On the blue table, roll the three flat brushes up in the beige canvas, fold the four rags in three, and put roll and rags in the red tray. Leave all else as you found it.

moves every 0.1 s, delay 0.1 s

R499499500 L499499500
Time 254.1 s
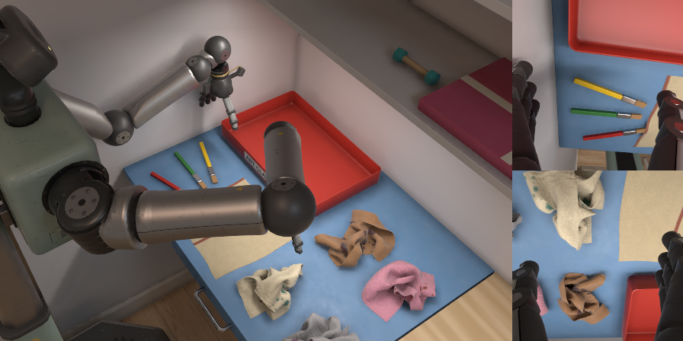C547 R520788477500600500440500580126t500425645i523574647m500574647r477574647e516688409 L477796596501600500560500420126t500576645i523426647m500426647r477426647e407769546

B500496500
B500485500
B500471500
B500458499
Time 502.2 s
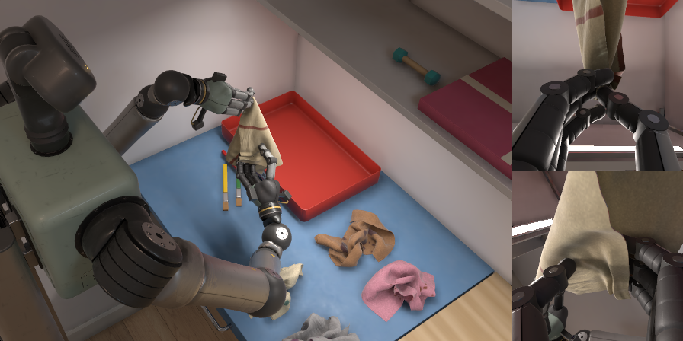C547 R503775528474459588439577518040t500469645i523527647m500527647r477526646e507753407 L497728530568553550442497581000t500508644i523506643m500492649r477504644e400766509

R497500498t500505500i500495500m500495500r500495500
R497501497t500505500i500495500m500495500r500495500
Rt500505500i500495500m500495500r500495500
R498500498t500505500i500495500m500495500r500495500
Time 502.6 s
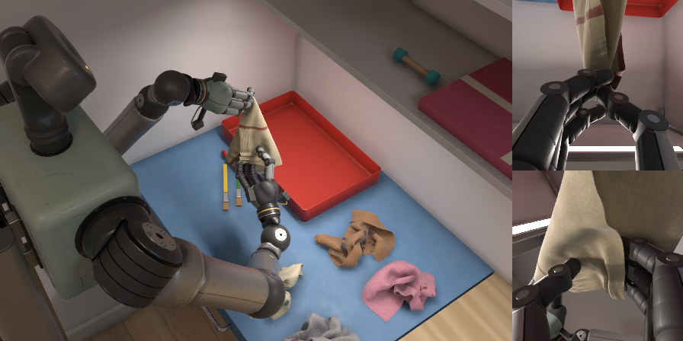C547 R502775528474459588439577518029t500474645i523521647m500521647r477520646e506754407 L497728530568553550442497581000t500508644i523506643m500492649r477504644e400766509

R498500498t500505500i500495500m500495500r500495500
R497501498t500505500i500495500m500495500r500495500
Rt500505500i500495500m500495500r500495500
R498500498t500505500i500495500m500495500r500495500
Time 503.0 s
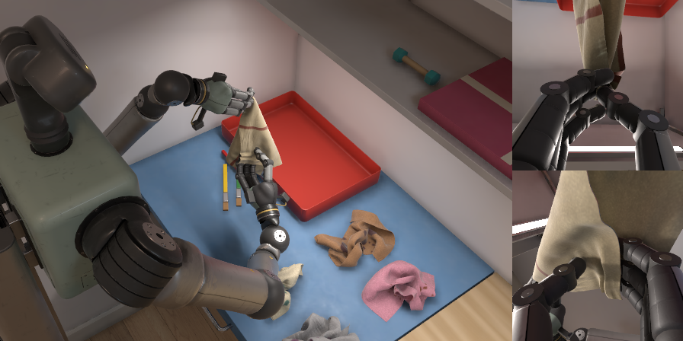C547 R501776528474459588439577518017t500480645i523515647m500515647r477514646e506754407 L497728530568553550442497581000t500508644i523506643m500492649r477504644e400766509

R498500498t500505500i500495500m500495500r500495500
R497501497t500505500i500494500m500494500r500495500
Rt500505500i500494500m500494500r500495500
R498500498t500505500i500494500m500494500r500495500
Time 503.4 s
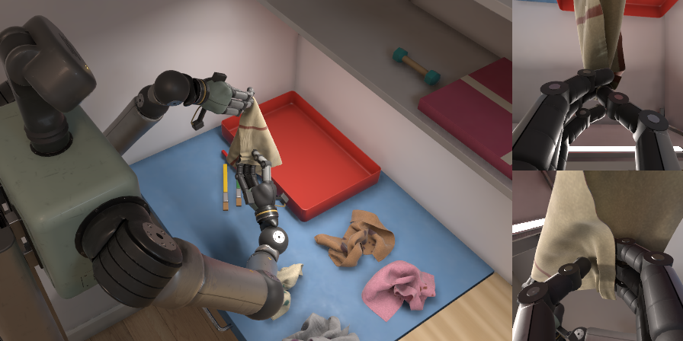C547 R501777527474459588439577518006t500485645i523509647m500509647r477509647e506754406 L497728530568553550442497581000t500508644i523506643m500492649r477504644e400766509

Rt500505500i500494500m500494500r500495500
Rt500505500i500494500m500494500r500495500
R499499499t500505500i500495499m500495499r500495500
Rt500506500m500495499r500496500
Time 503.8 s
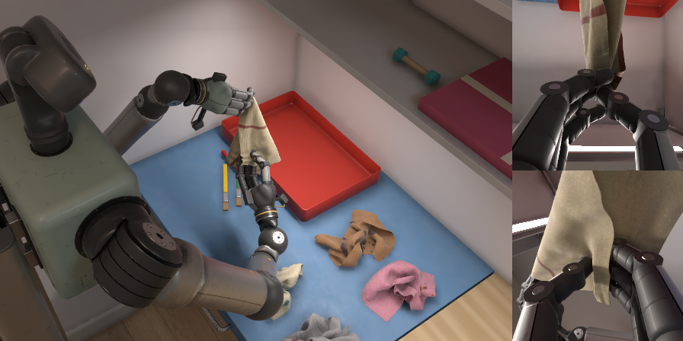C547 R501777527474459588439577518000t500488646i523502647m500505648r477503647e505754406 L497728530568553550442497581000t500508644i523506643m500492649r477504644e400766509

Rt500503499m500496499r500499500
Rt500508497i500496499m500492497r500497499
Rt500514493i500493497m500488495r500494497
Rt500518491i500492497m500486494r500492496
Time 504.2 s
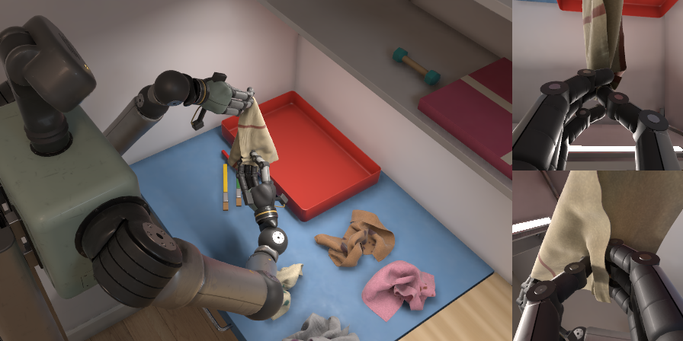C547 R501777527474459588439577518000t500489646i523498645m500506649r477499646e505754406 L497728530568553550442497581000t500508644i523506643m500492649r477504644e400766509

hold
hold
hold
hold
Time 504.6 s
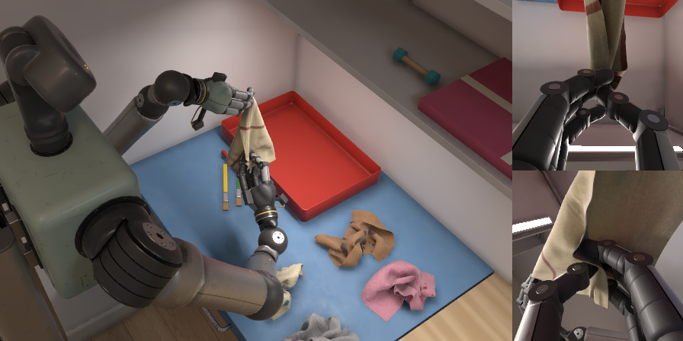C547 R501777527474459588439577518000t500493644i523492643m500508650r477493643e505754406 L497728530568553550442497581000t500508644i523506643m500492649r477504644e400766509

hold
Rt500511494
R500499498
R502498495498500501500 L499501500
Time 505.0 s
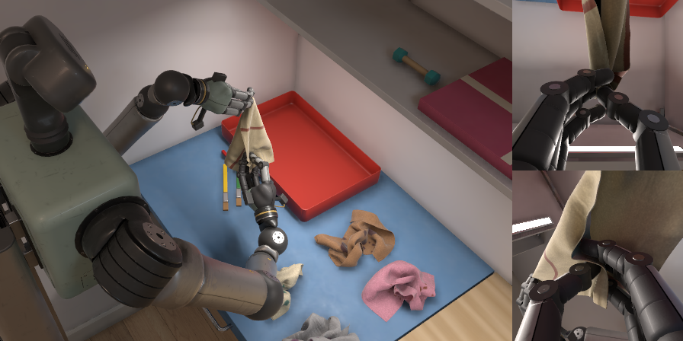C547 R501777527474459588439577518000t500496643i523492643m500509650r477493643e506754406 L497728530568553550442497581000t500508644i523506643m500492649r477504644e400766509

R505497490494500503500 L499503502499500501500
R510496485491499504500e533481479 L499506504499500502500
R512495481489499505500e536475476 L499508504499500503500
R513495480487499506500 L499509505498499503500
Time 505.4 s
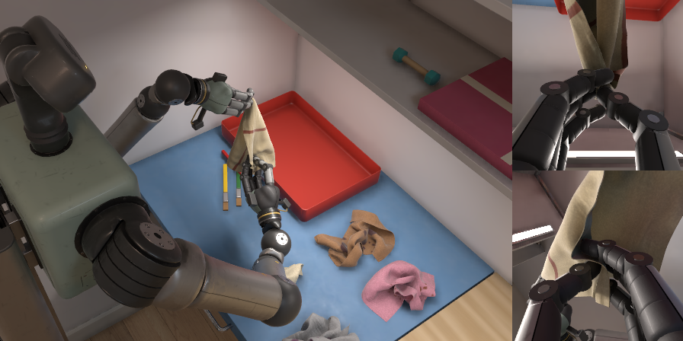C547 R505776522476469592435575508000t500496643i523492643m500509650r477493643e518747398 L497731532566556550442497581000t500508644i523506643m500492649r477504644e400767506

R512494481487499506500 L498509505498499503500
R511494482488498505500 L498510505498500503500
R510493484488498505500 L498509506498500502500
R509493485487498506500 L499509505499500502500
